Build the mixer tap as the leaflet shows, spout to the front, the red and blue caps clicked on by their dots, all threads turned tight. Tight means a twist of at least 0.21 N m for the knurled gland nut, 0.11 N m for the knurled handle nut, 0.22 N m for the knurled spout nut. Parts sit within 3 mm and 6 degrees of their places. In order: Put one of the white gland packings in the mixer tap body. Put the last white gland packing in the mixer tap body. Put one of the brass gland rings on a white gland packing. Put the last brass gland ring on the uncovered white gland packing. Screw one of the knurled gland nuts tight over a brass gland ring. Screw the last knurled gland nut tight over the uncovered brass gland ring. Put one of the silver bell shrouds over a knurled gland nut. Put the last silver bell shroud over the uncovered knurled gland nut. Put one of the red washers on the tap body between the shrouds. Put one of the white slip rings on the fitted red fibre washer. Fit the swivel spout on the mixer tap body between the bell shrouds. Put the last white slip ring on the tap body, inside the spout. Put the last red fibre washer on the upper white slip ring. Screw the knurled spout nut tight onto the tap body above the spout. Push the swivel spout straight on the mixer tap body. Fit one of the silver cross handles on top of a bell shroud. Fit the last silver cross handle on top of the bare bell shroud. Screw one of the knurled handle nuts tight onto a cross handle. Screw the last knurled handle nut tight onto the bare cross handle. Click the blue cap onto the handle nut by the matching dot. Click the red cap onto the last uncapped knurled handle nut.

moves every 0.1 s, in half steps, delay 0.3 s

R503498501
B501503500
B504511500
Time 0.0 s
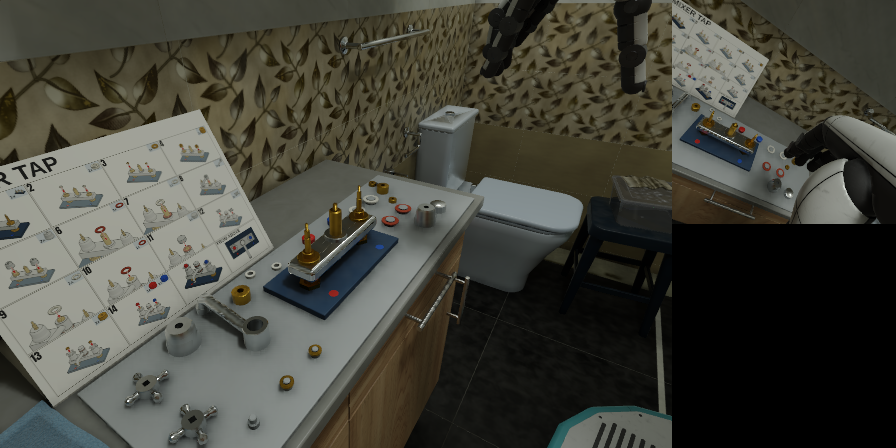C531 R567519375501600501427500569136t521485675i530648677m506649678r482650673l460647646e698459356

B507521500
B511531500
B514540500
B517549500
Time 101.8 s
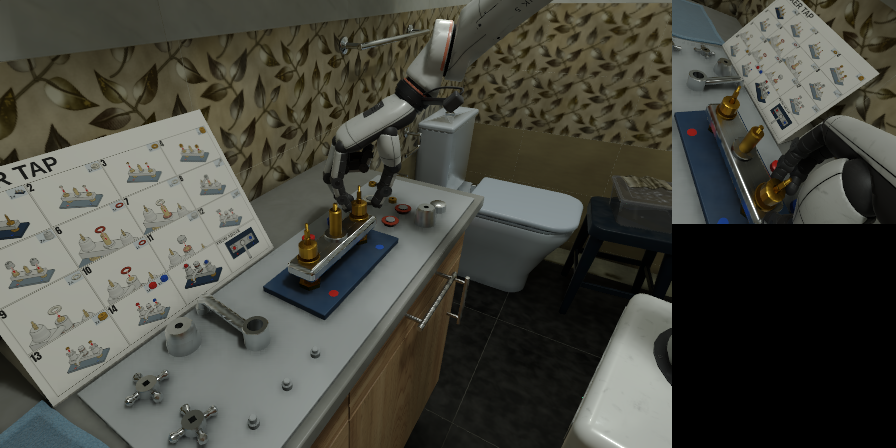C531 R511583415499600500400499498034t521540676i534599679m509593677r486557594l470555585e593465346

R472498476i500499500
R488498468i500501500
R499498462i500502500
R500498453t504501500
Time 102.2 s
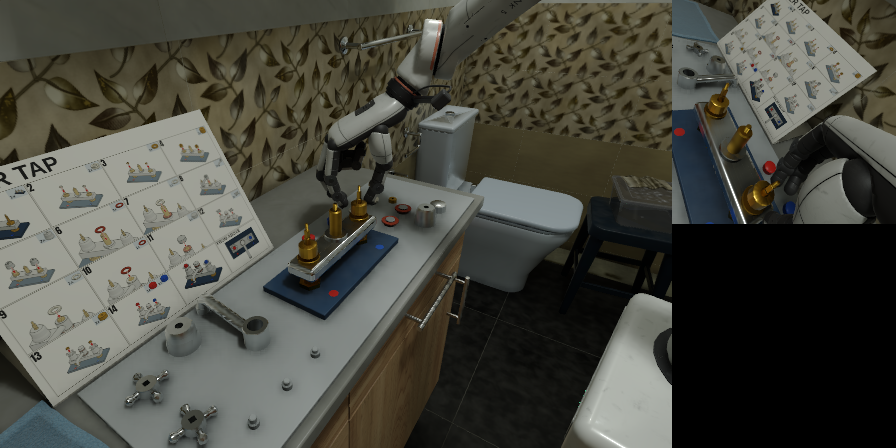C531 R506583415500600499400500498030t521540676i533591678m509593677r486557594l470555585e591466348

R503498453t507505500
R507498461t508509499
R522500473t504508499
R537500485t500502500
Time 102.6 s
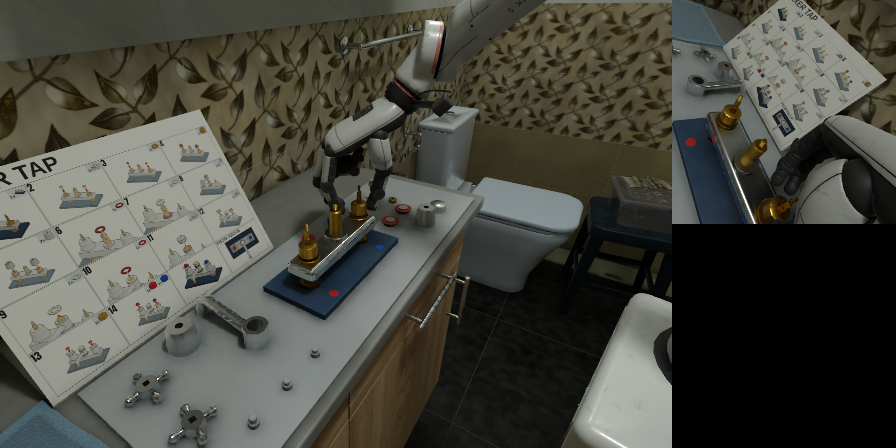C531 R506583407500600500400500498036t520535677i533593678m509593677r486557594l470555585e593464342

R530498507t498499500
R516498528
R506500551m500498500
R504500565m500494499
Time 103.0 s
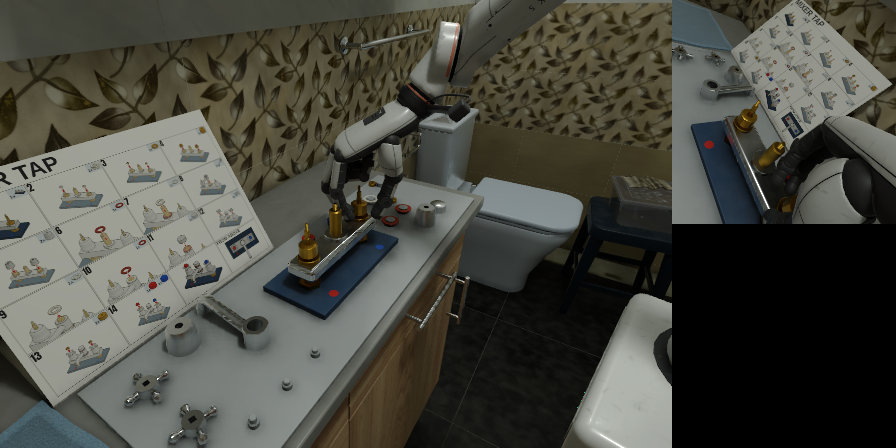C531 R511583403499600500400499498031t523542676i533593678m509595678r486557594l470555585e597463339

R502502560m499491498
R498500544i499495499
R481500516i499491499m500499500
R469498491m500501500
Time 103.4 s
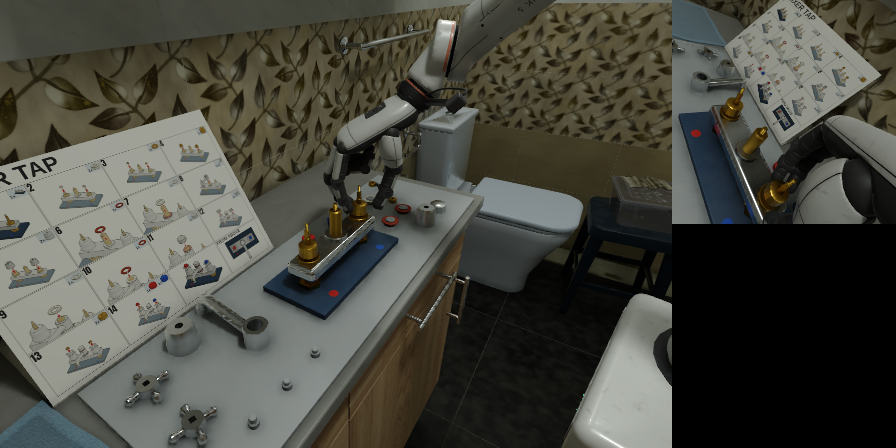C531 R511583414499600499400499498034t522541676i534599679m509592678r486557594l470555585e593465346

R472498476i500499500
R486498469i500501500
R499498462i500502500
R501498454
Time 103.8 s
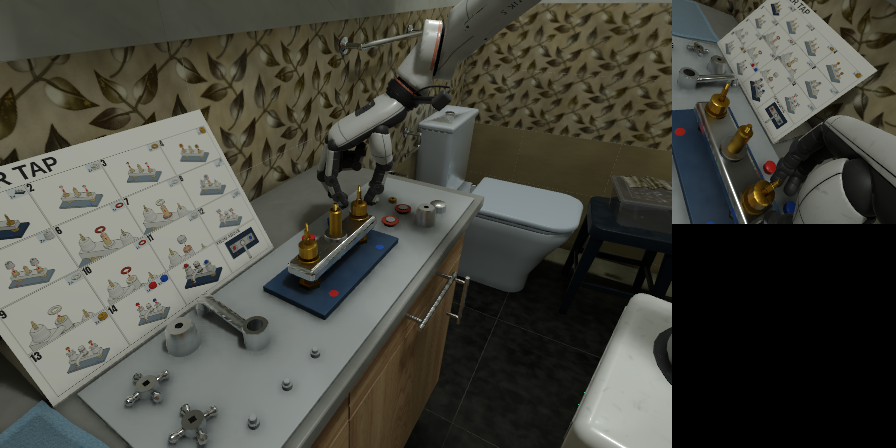C531 R506583414500600499400500498029t521541676i533591678m509592678r486557594l470555585e591466348

R501500454t507505500
R506498463t507508499
R521498471t505508499
R536498483t500502500
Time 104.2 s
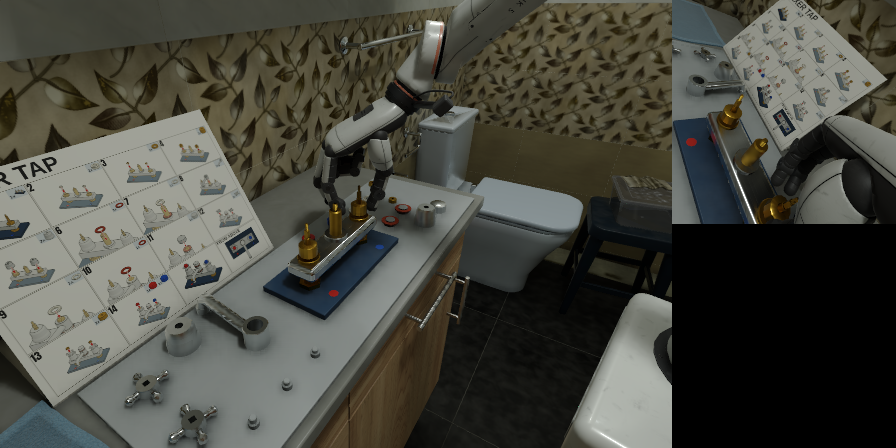C531 R506583407500600500400500498036t519535677i533593678m509592678r486557594l470555585e593464343

R532500506t499499500
R516500528t498498500
R506500551
R504500565
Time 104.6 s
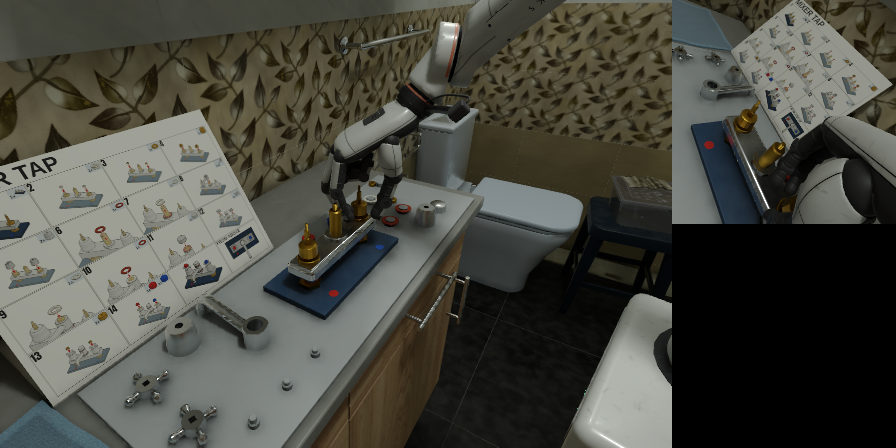C531 R511583403499600500400499498031t523542676i533593678m509594678r486557594l470555585e597463339

R503502559m499491498
R496500545i499495499
R481500516i499491499m500499500
R469498491i499493499m500502500
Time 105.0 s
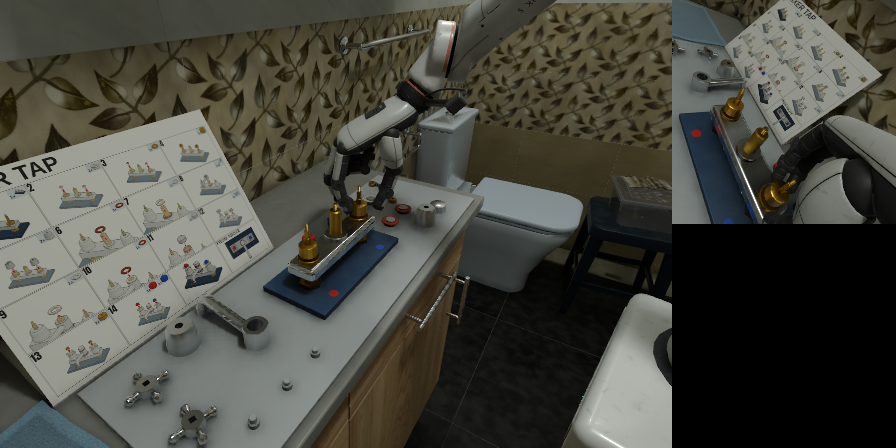C531 R511583414499600499400499498035t522540676i535599679m509593678r486557594l470555585e593465346

R473498478i500499500
R487498471i500502500
R497498463
R500498453
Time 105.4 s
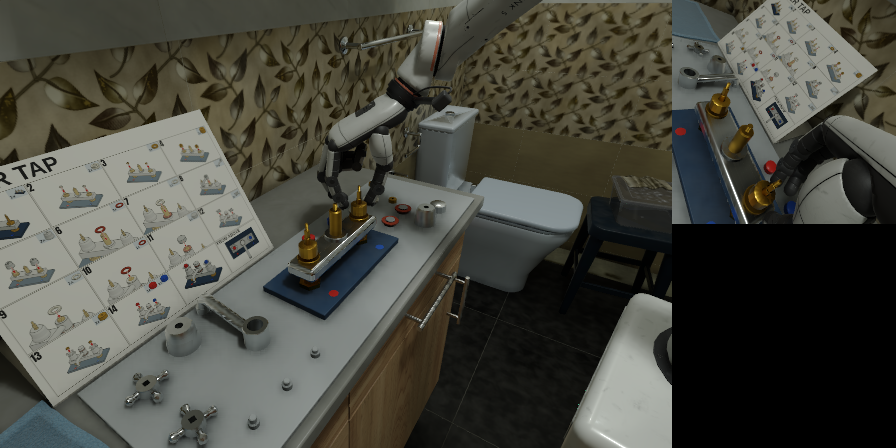C531 R506583415500600499400500498030t522540676i533590678m509592678r486557594l470555585e591467348

R503500453t506505500
R506500463t507509499
R522498473t504508499
R536498483t500502500
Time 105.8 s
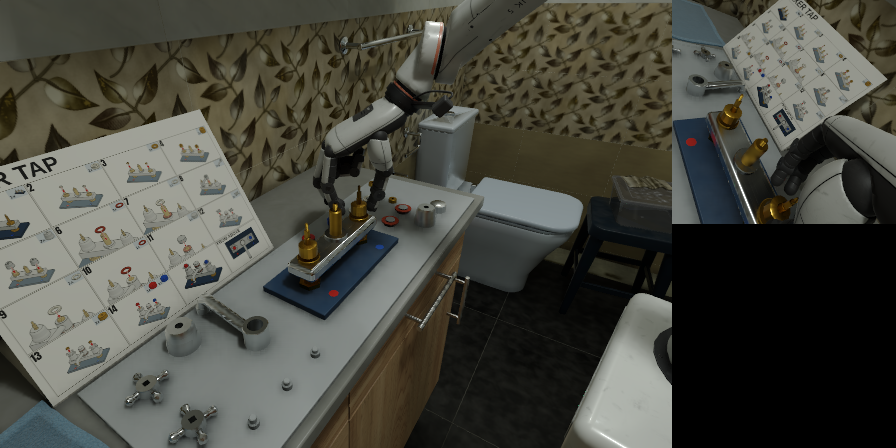C531 R506583406500600500400500498036t520535677i534593678m509593678r486557594l470555585e593464343

R532498506t498499500
R516500528
R506500551m500498500
R504500565t500499500m500494499
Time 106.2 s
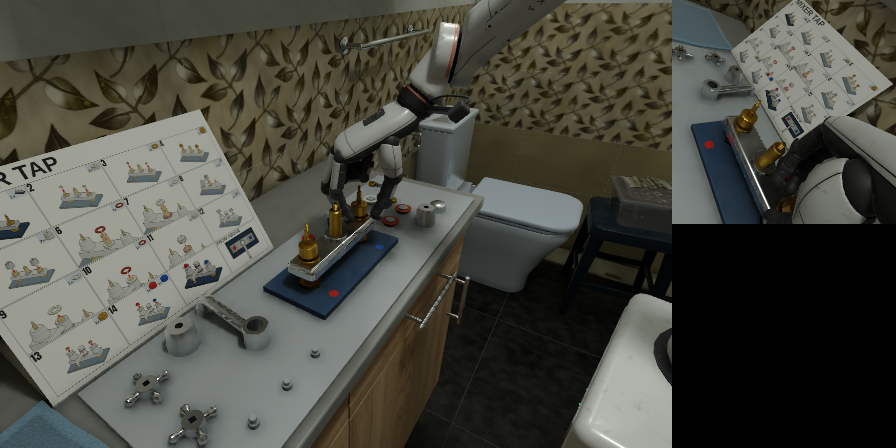C531 R511583403499600500400499498031t522542676i534593678m509595678r486557594l470555585e596463339

R503502559m500491498
R498500544i499495499
R481500516i498491499m500499500
R467498492i499493499m500501500
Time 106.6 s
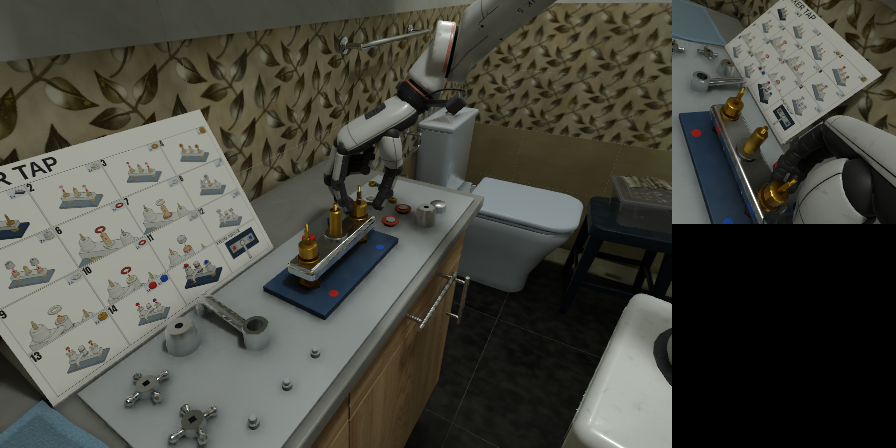C531 R511583414499600499400499498034t521541676i535599679m509592678r486557594l470555585e593465346

R472498476i500499500m500502500
R490498472
R509498473i500502500
R518498473i500501500
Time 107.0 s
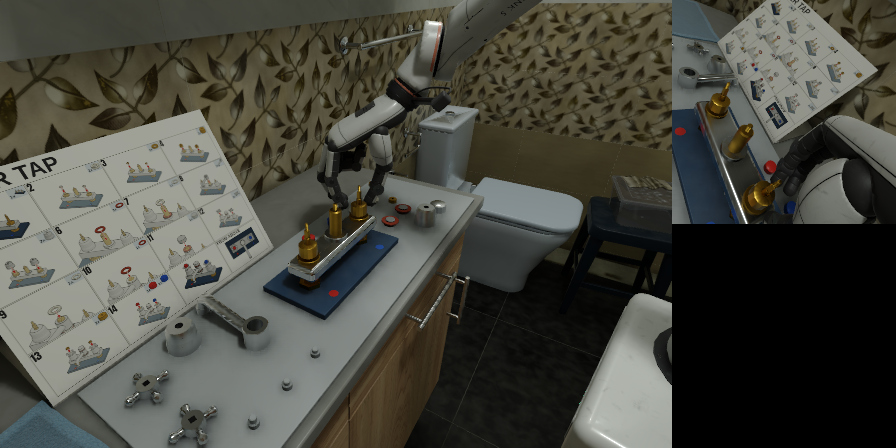C531 R506584414500600499400500498030t521540676i533591678m509592678r486557594l470555585e591467348

R515500481t504503500
Rt503503500
Rt500501500
hold
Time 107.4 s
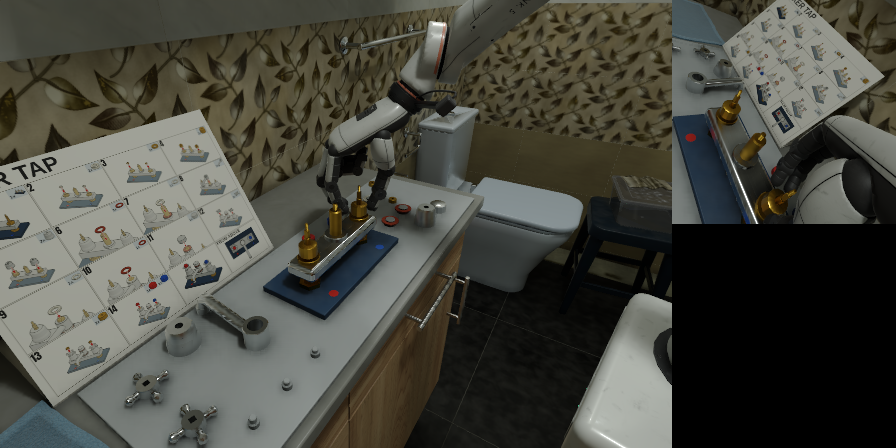C531 R508583410500600500400500498032t521539677i533592678m509593678r486557594l470555585e593465345

R502498499i500497500m500498500
Ri500495500m500495500
Ri500495500
Ri500495500m500495500
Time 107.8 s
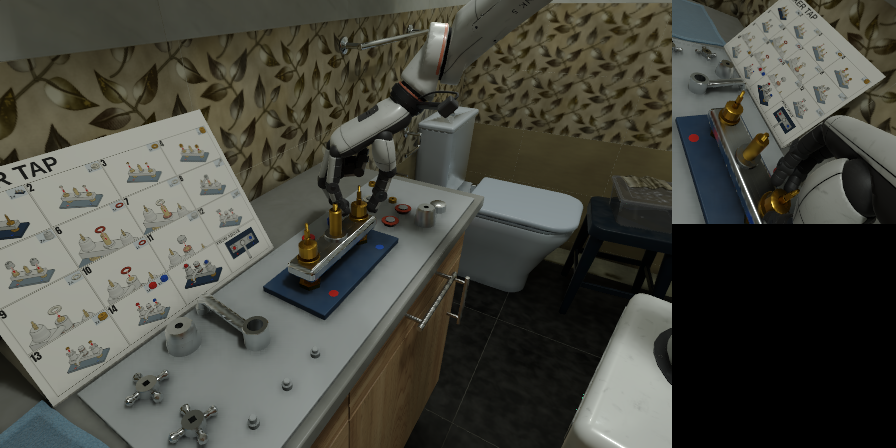C531 R508584410500600500400500498031t522540677i534592678m509592678r486557594l470555585e593465344

Ri500495500m500495500
Ri500495500m500495500
Ri500495500m499500500
Rt501514497i499494498m499495498r500501498l501501499
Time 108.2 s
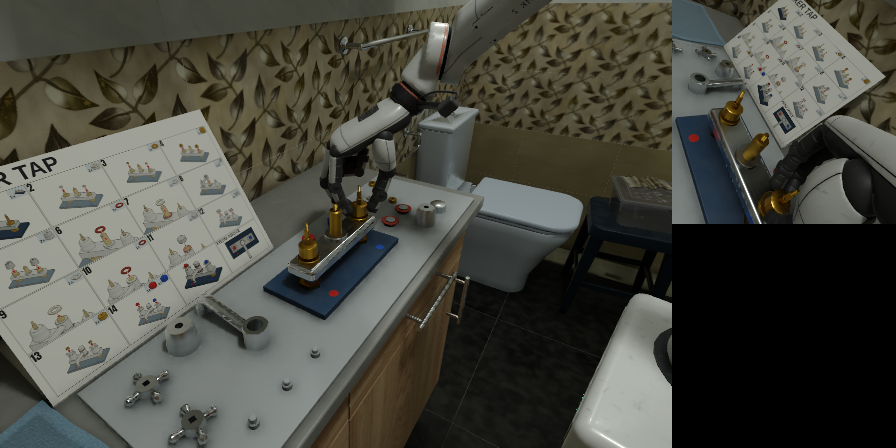C531 R508584410500600500400500498024t522540677i534585678m509586678r486557594l470555585e593465344

Rt502528491i498489495m499489494r500500496l501501496
Rt503530491i497488495m500487494r500500496
R502498499500502500500t502525492m500489495r500500496l501501496
R503496501500510500500t502525492m499488495r500500496l501501496
R501498502500520500500m499488495r500500496
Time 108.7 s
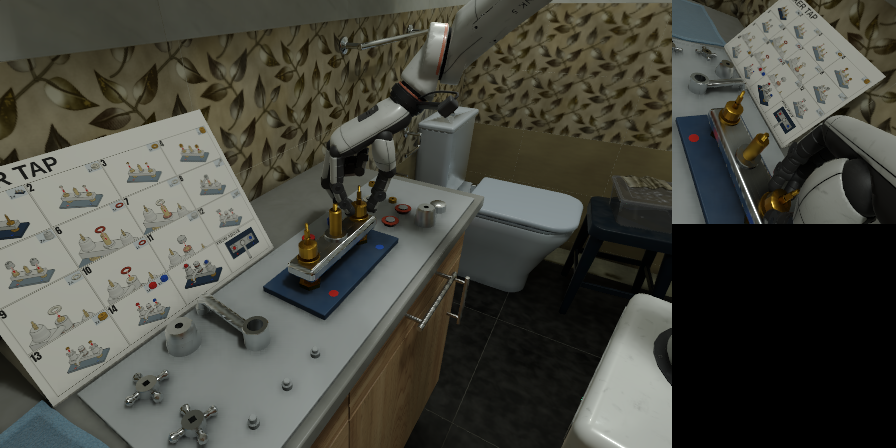C531 R508584410500600500400500498019t522543676i534583678m509584677r486557590l470556581e593465344

R501498502500524500500i498487495r499501496l500500497
R503496501503526501500t502529491i498485495m500487495r499501496l500500497
R503498501503534501500t503532489i497483494m500485494r500501496l500501497
R503498501500542500500t503536487i496482493m499483492r500501496l500501497
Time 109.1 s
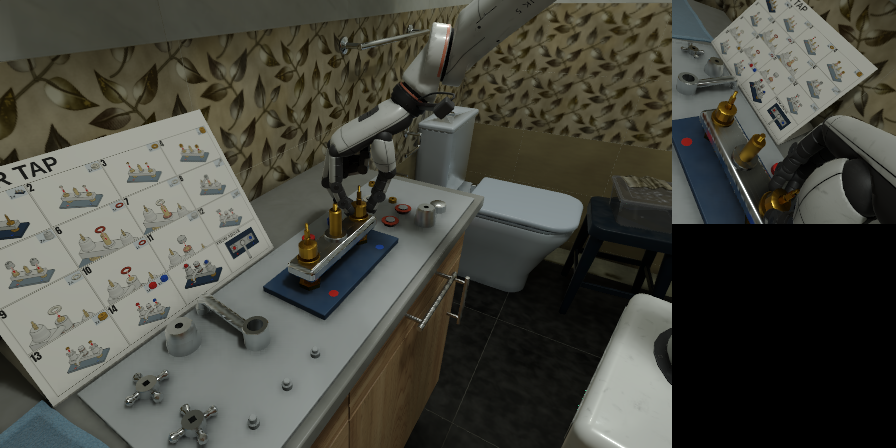C531 R508584410500600499401500510019t522543676i533583678m508584677r486557586l470557577e594464342

R503498501500544500500
R503498501502542499500r499502498l500501498
R503498501502536499500
R504498503502528499500
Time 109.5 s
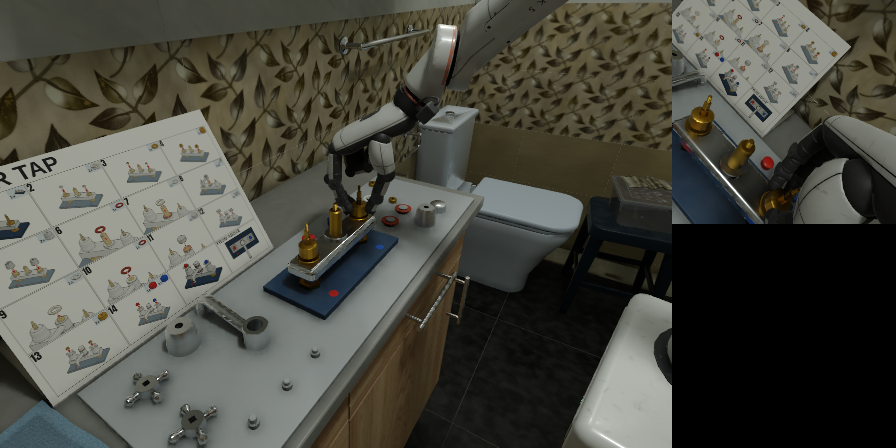C531 R508584410499600499408500540019t522544676i533583678m509584677r486558581l469558573e597462336

R504498503500524500500r500502499
R504498503500524500500
R504498503502524499500
R504498503502522499500
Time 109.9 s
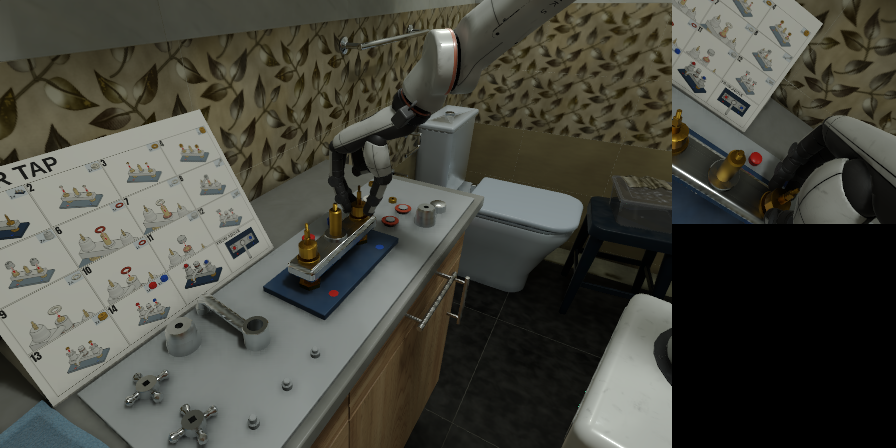C531 R508584410499600500418500558019t521544676i533583678m508584677r486560580l469559572e598461333

R505498502499522498500
R505500502499522498500
R505500502500524500500
R505498502500528500500
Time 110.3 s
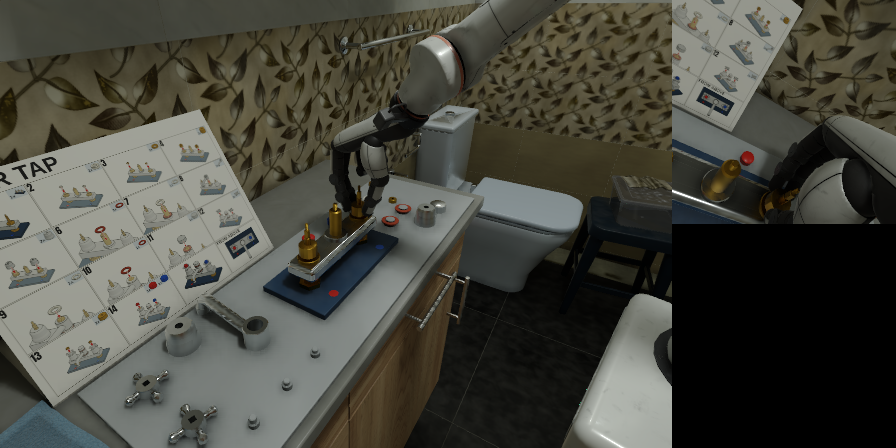C531 R508584410499600500430499571019t521544676i533583678m508584677r486561579l469559572e598461331

R505498502501532497500
R506500503501536497500
R506498503499542498500
R506498503500548500500
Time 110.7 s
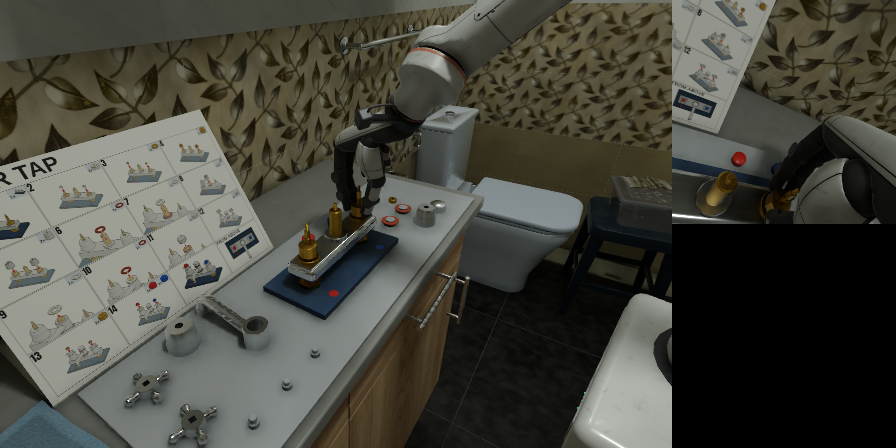C531 R508584410499600500447500585019t520544676i533583678m508585678r486561579l469559572e597461330

R506498503500550500500
R507498501499550498500
R507498501499550498500t509536487
R510500502499552498500
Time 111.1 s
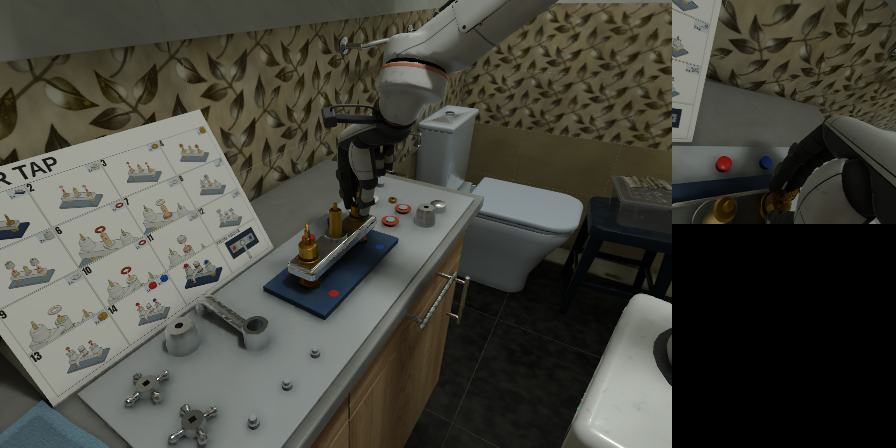C531 R508584410498600500478500597019t518543676i533582678m509585678r486561579l469559572e593462331

R510500502499552498500
R509500500499548498500
R511500499498530496500t514536487i497485494m499480491
hold
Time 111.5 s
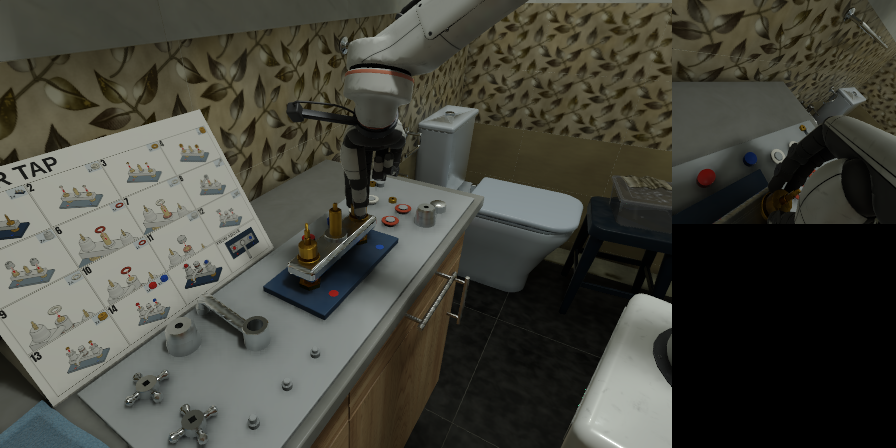C531 R508583410498600501514499599019t515544676i533581677m509586678r486561579l469559572e586464333

R511498499497504499500t517536487
hold
hold
Rt512526492i497489496m499485494
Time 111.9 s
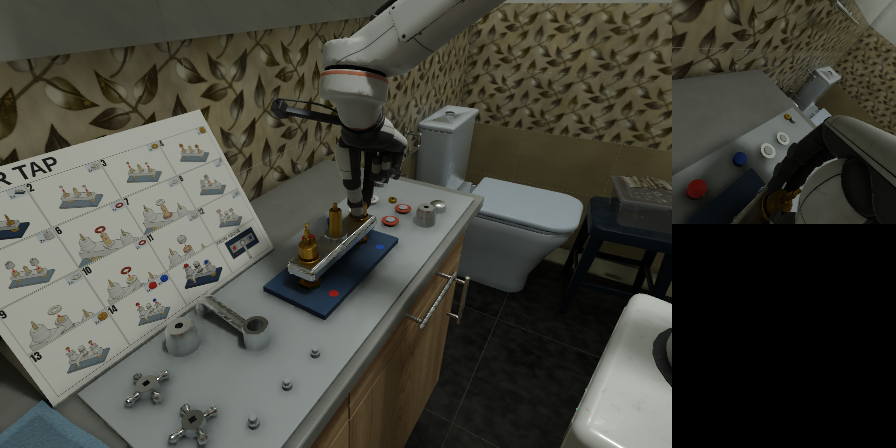C531 R508583410499600501525499597018t514544676i534580677m509586678r486561579l469559572e583465334

Rt501508498i499497499m500495498
R511498499t495499500i500501500m500501500
Rt496499500i500502500m500501500
R511498499t497499500i500502500m500501500
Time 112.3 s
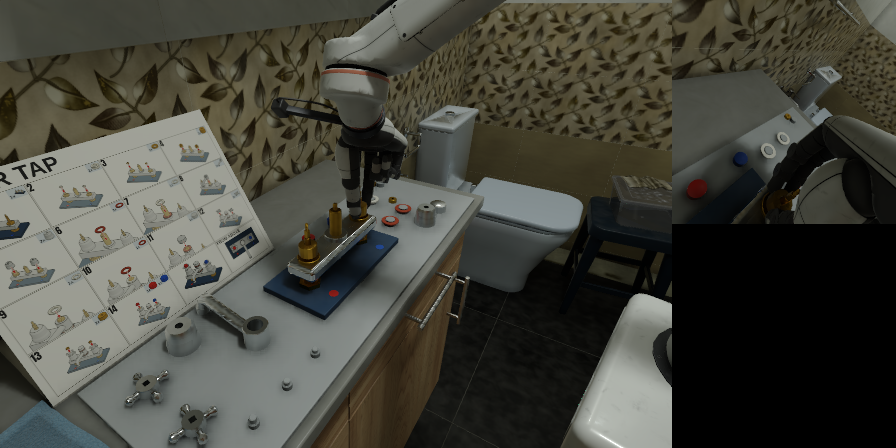C531 R508583410499600501525500597019t519544676i535580677m509587678r486561579l469559572e583465334

R508498498499500498500t498499499i500502500m500502500
R509492500499486498500t500496499i500508500m500506500r500499502l500499502
R514486502500470500500t503490499i499516499m500511499r500498506l500498505
R532492510501464502500t505486501i499521500m500515500r500498505
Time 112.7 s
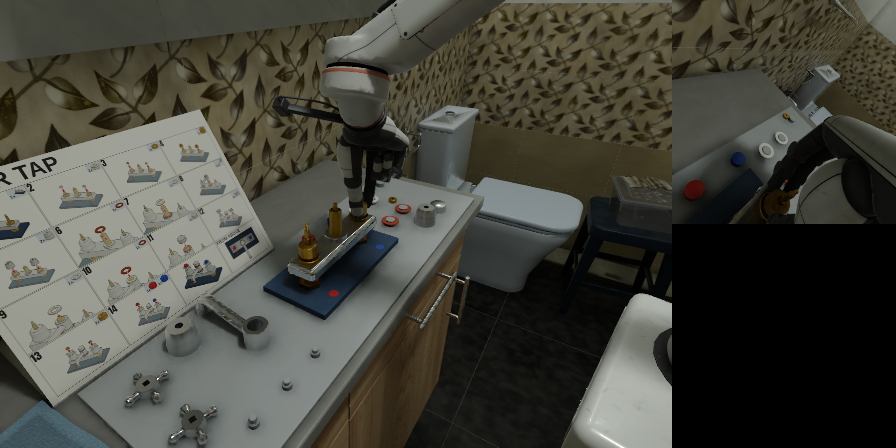C531 R509583411500600501526500597025t515540677i535584678m509589678r486561579l469559572e583465334

R549506522500464500500t504490501m500512500r500498509l501498507
R568518535500464500500i499507501l501500505
R580524542501464502500t501499500r500499507l500500504
R586524545501464502500t501500500r500500503l500500502
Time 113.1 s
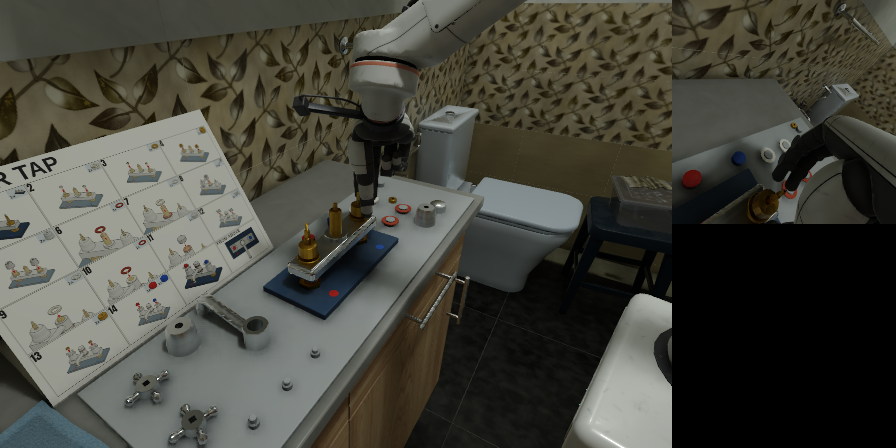C531 R515583413500600500502500600056t520527677i534605678m509604678r486558586l469557578e592462331

R585522546500466500500r500500502l500500502
R566516536500474500500r500500501l501500502
R547510525501480502500
R538506521503482501500l501499501
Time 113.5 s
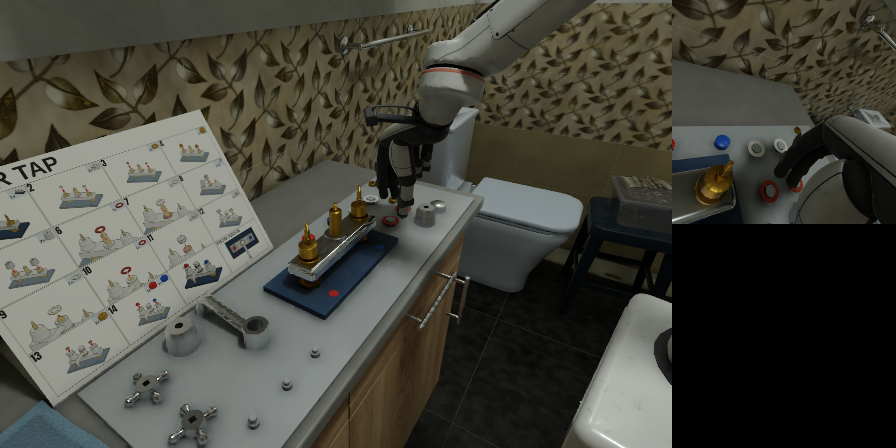C531 R531588423500600499474501596059t521526677i533606678m509606678r486557593l469556582e600460331

R535506520502482499500
R528504515500484500500
R520502512500488500500
R514502511502490499500
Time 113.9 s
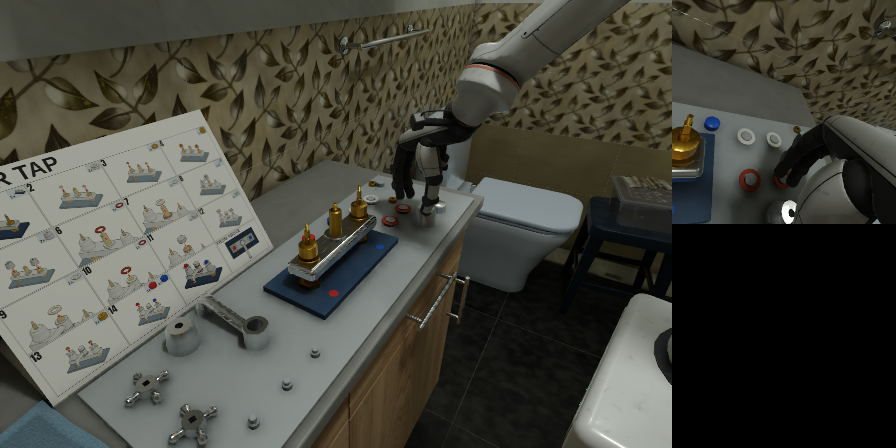C531 R539590427500600500461500592058t521526677i533606678m509606678r486557594l470556584e602460332

R511500508502492499500
R506500503500494500500
R505500502
hold
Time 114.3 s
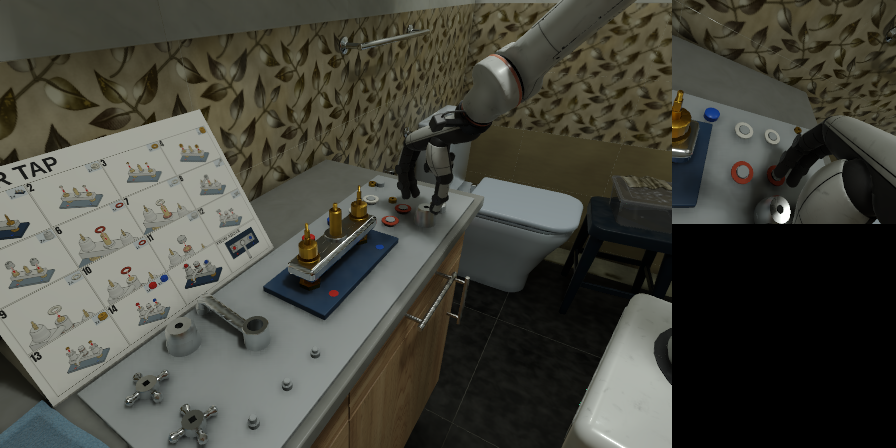C531 R543591430500600500452500588058t521526677i533606678m509606678r486557594l470556584e603460334

hold
hold
hold
hold
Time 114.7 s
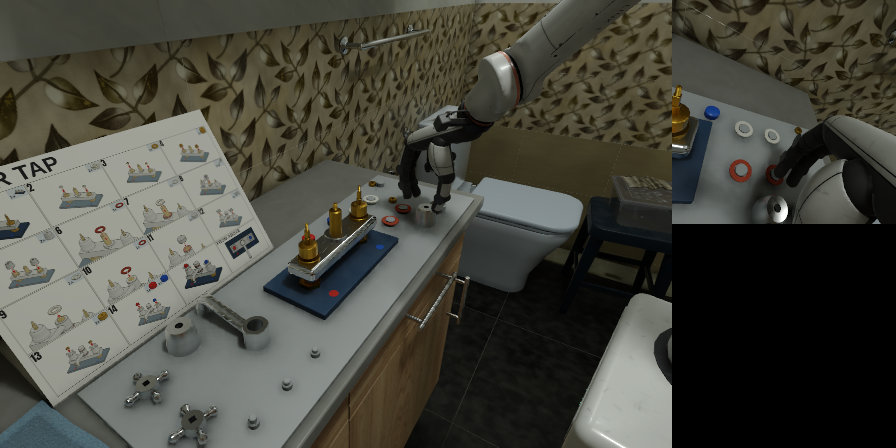C531 R544591431500600500451500587058t521526677i533606678m509606678r486557594l470556584e603461335

R502496499
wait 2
R500500500500498500500
R502496499500492500500
R502492499500486500500
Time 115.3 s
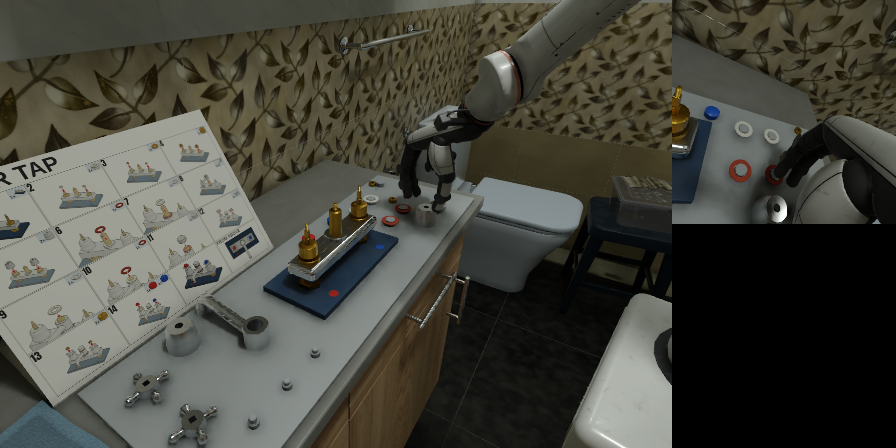C531 R544591431500600500451500587058t521526677i533606678m509606678r486557594l470556584e603461334

R501490497501484502500
R499490498501484502500
R503494501500480500500
R504500503500474500500
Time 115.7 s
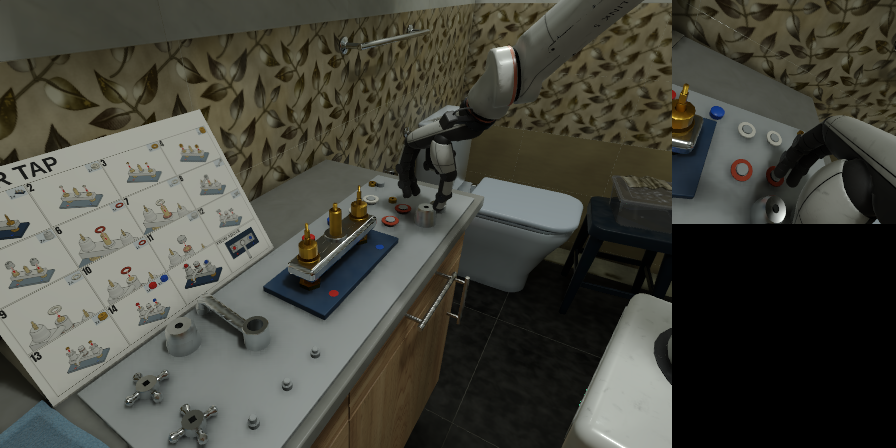C531 R544590430500600500443500583058t521527677i533606678m509606678r486557594l470556584e604460334

R505504504500472500500
R506508503500468500500
R509512504501468502500
R509512504501474502500
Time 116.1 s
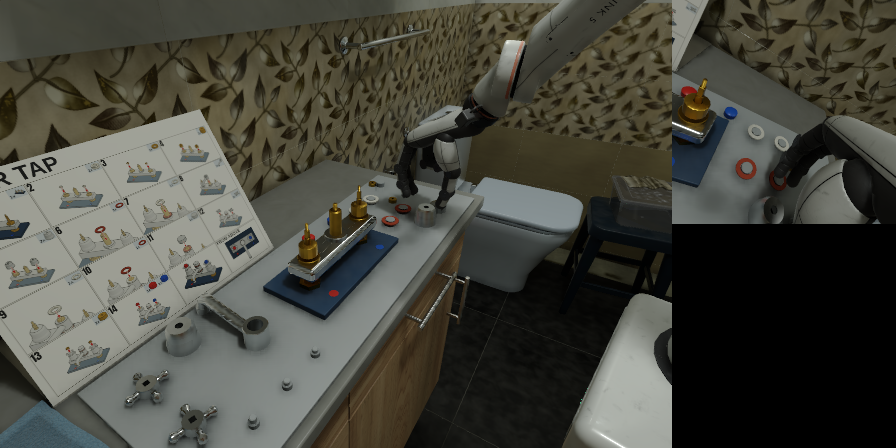C531 R544590431500600500430500571058t521527677i533606678m509606678r486557594l470556584e604461337

R509508504500482500500
hold
hold
hold
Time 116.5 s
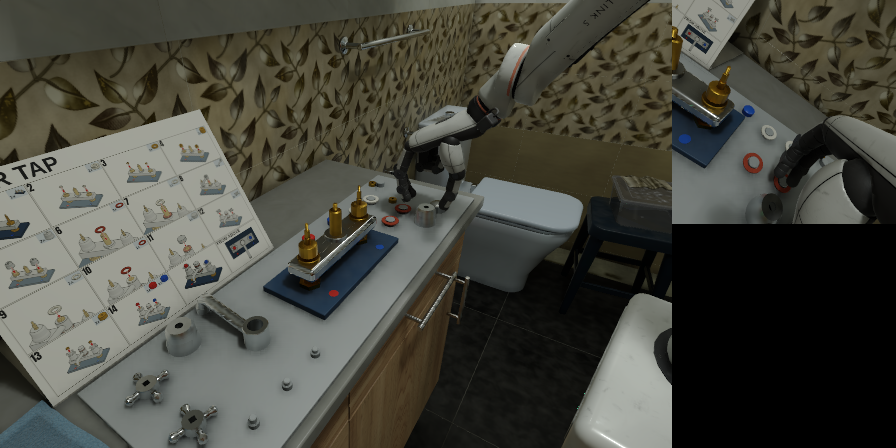C531 R546593432500600500417500556058t521527677i533606678m509606678r486557594l470556584e603462342

R502508499t500504500i500496500m500496500
R502518499t500506500i500495500m500495500
R499524498i500494500m500495500
R499522498t500505500i500494500m500495500
R501516497t500504500i500494500m500495500
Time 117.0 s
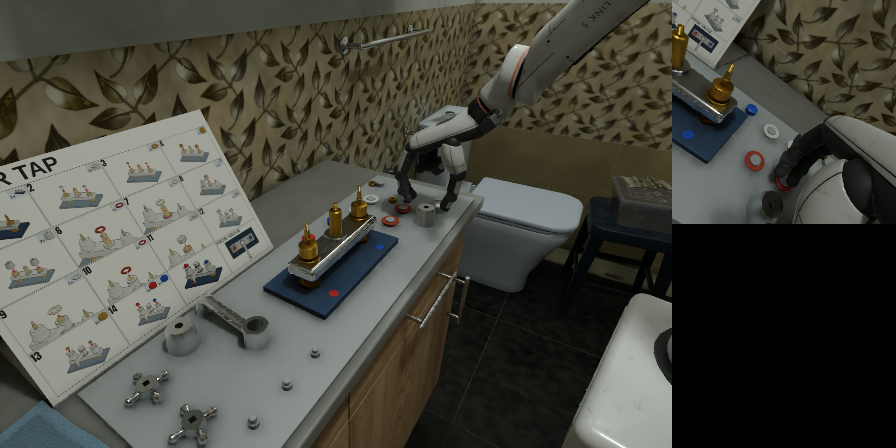C531 R546594432500600500417500555054t521529677i533604678m509604678r486557594l470556584e603463344

R502510499t500504500i500494500m500495500
Rt500505500i500494500m500495500
Rt500505500i500494500m500495500
Rt500499500i500494500m500495500
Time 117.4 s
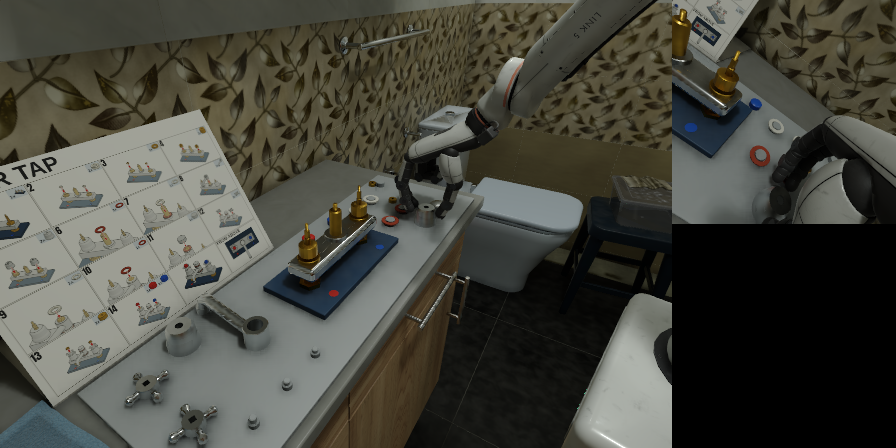C531 R546599432500600500417500555041t521535677i533596678m509597678r486557594l470556584e602464346

Ri500499500m500498500
Rt501510498i500496499m500497499r500500499l500500499
Rt502519496i499494498m500496498r500500496l500500496
Rt502524495i499491497m500493497l501501496
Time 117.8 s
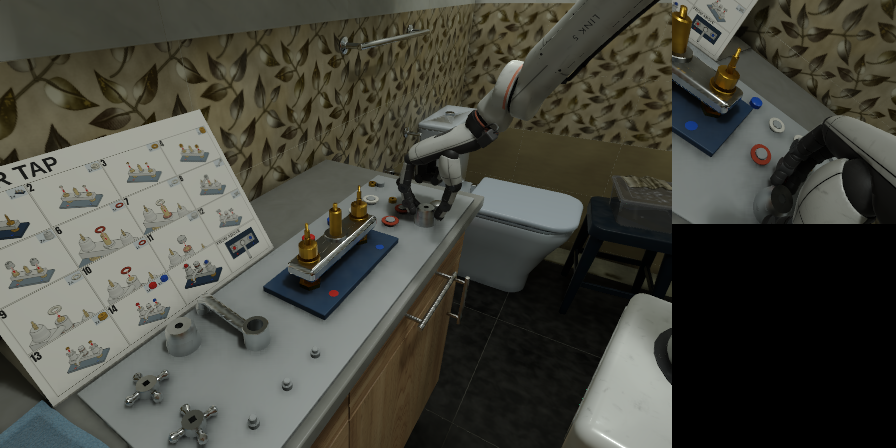C531 R546599432500600500417500555036t521535677i534591679m509592678r486557594l470556584e602464347

Rt502521495i498490497m500492497r500500496l501501496
Ri498488497m500491497r500500496l501501497
R502492499m499490496r500500496l501501497
R499482498r500501496l500501497
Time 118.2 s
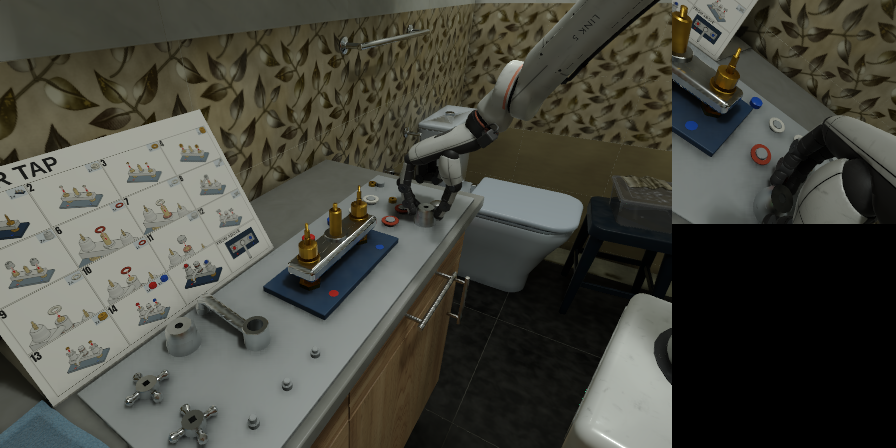C531 R546599432500600500417500555032t521538677i534592679m509592678r486557590l470556580e602464347

R495468496r500501496l500501497
R488456490
R476440483m500491497r499501496l500501497
R464434478500498500500
